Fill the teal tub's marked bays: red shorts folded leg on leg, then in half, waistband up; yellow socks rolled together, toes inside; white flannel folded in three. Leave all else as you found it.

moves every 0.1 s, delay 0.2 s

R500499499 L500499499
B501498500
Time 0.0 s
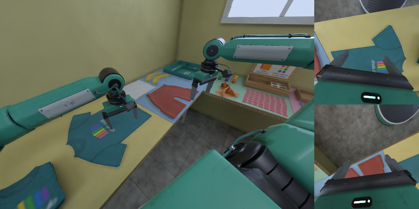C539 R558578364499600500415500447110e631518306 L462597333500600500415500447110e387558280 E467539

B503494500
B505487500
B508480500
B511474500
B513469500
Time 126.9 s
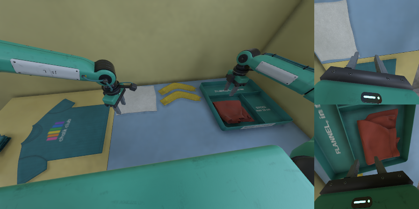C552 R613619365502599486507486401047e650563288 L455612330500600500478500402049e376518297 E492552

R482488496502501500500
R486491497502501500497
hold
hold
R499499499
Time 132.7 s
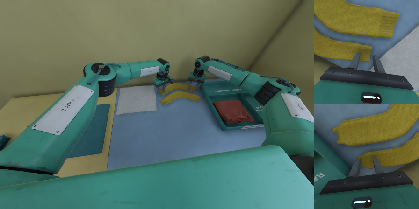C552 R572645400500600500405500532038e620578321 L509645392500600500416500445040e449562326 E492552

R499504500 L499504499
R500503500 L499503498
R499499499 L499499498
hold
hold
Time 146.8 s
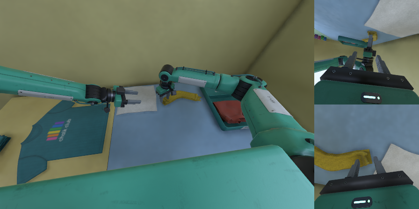C552 R515641369500600500417500444044e600581332 L476610347585544530467500594059e369526293 E492552

hold
hold
R501500499
R501502499501499501500
R501504499
R501505499500500500500
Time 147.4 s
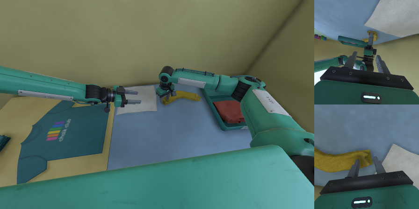C552 R515643369500600500417500444044e600582332 L476610347585544530467500594059e369526293 E492552

R500505499
R500504499
R500503499
R500503499
R500503499
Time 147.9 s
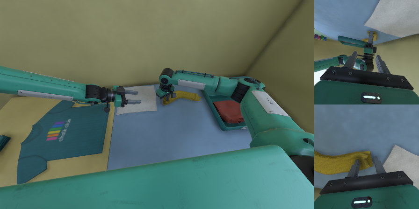C552 R515646369500600500418500443044e600583331 L476610347585544530467499594059e369526293 E492552

R500503499
R500499499
hold
hold
hold
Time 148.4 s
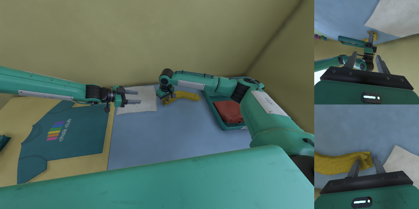C552 R515646369500600501418501443044e600584331 L476610347585544530467499594059e369526293 E492552

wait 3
R500501499
hold
R500501499
hold
hold
R502502500500500501489
R503501501
R504501501499500500489
R506502503
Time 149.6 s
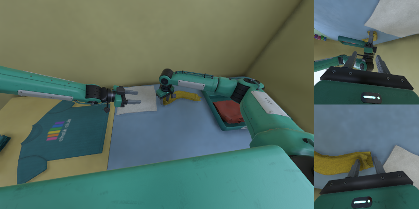C552 R515647369500600501418500443033e600584331 L476610347585544530467499594059e369526293 E492552

R506501503500500500490
R506501503
R506502502500500500494
R506502502500500500494
R505501502
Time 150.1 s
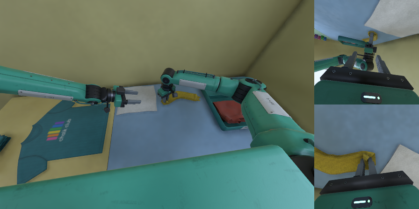C552 R517647371500600500418500443012e601583331 L476610347585544530467499594059e369526293 E492552

hold
R502502500
R501502500500500500490
hold
hold
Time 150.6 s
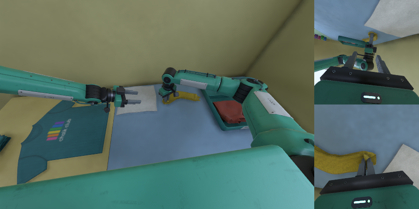C552 R519647372500600500418500443005e602583330 L476610347585544530467499594059e369526293 E492552

hold
R502496500
R503489500
R504481501500501500500
R505475502500502500500
R506473501500504500500
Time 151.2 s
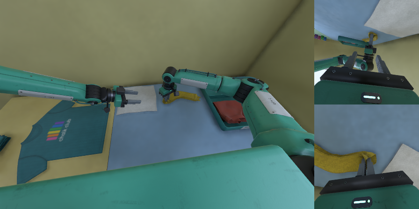C552 R519645372500600500418500443004e603582330 L476610347585544530467500594059e369526293 E492552

R506474501500505500500
R506476502500506500500
R506479501499506500500
R505483500499504500500
R504488500500503500500
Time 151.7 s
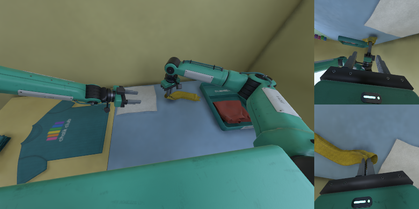C552 R522631373500600501413500450004e605577330 L476610347585544530467499594059e369526293 E492552

R502493500
hold
hold
hold
R504493500500502500500
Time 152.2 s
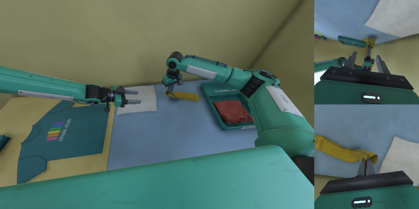C552 R524626374500600500411500454004e606575330 L476610347585544530467500594059e369526293 E492552

R507485501500504500500e504490500
R510477501500505500500
R512471501500506500500
R511468501500507500500
R509467501500508500500
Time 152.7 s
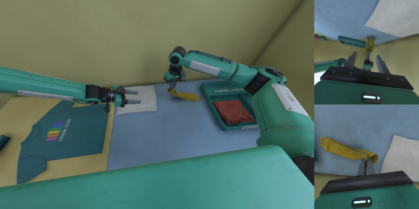C552 R528617374500600500408500461004e609570330 L476610347585544530467499594059e369526293 E492552

R507466500500508500500
R505467499500508500500
R502470499500510501500
R500473499501512503500
R498475498502513504500
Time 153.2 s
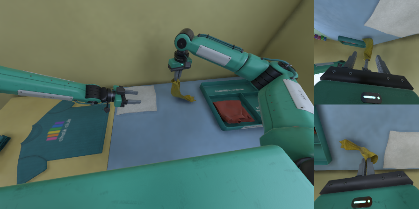C552 R531601375500600500403500474004e611564329 L476610347585544530467499594059e369526293 E492552

R497477496502514505500e504492498
R497477495502514505500e504491498
R496477494502514505500e503491499
R494478494502514505500
R494477494501514505500
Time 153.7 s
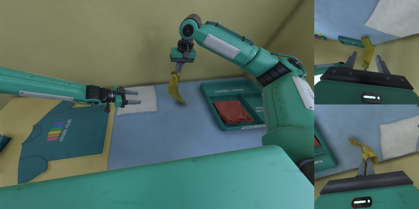C552 R529586373491599505400491502004e613558328 L476610347585544530467499594059e369526293 E492552

R494478493501514505500
R494480493502514505500
R493482493502514505500
R493483493502514506500
R492484493503513506500
